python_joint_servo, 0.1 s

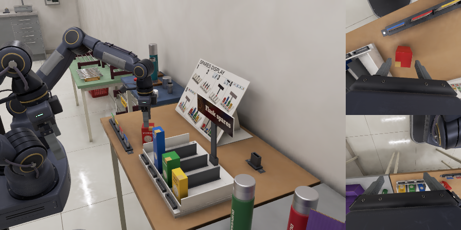R joints -21 -46 -15 111 -33 102 -3, 165 -381 293, 20 0 -98, 0 100 0, 110. L joints -16 50 21 74 -34 73 21, 518 -7 109, 0 0 -100, 42 91 0, 65. Torso joints 465. Base. Camera 181 -1093 667, 35 83 -43, 92 -40 -3
right.servo_j([-0.370, -0.805, -0.268, 1.943, -0.576, 1.779, -0.052])
right.gripper.move(0.110)
left.servo_j([-0.281, 0.877, 0.358, 1.286, -0.601, 1.272, 0.361])
left.gripper.move(0.065)
torso.move(0.465)
base.move(0.000, 0.000, 0.000)

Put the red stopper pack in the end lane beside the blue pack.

left.servo_j([-0.279, 0.884, 0.355, 1.292, -0.604, 1.258, 0.363])
